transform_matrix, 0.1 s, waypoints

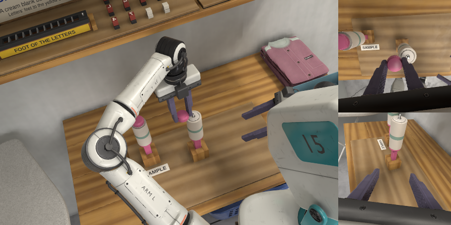R 474 87 174, 11 79 -61, 99 -14 0, 76. L 471 285 270, 0 0 -100, 41 -91 0, 37. Camera -182 209 1095, 62 11 -77, 0 -99 -14
right matrix: 0.081 0.991 0.110 0.474 0.601 -0.137 0.788 0.087 0.795 0.002 -0.606 0.174; gripper: 0.076
left matrix: 0.912 0.409 0.002 0.471 0.409 -0.912 0.002 0.285 0.003 -0.001 -1.000 0.270; gripper: 0.037

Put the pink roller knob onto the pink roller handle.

right matrix: 0.078 0.992 0.095 0.475 0.599 -0.123 0.791 0.087 0.797 -0.005 -0.604 0.174
left matrix: 0.931 0.366 0.003 0.482 0.366 -0.931 -0.007 0.267 0.000 0.008 -1.000 0.271; gripper: 0.031
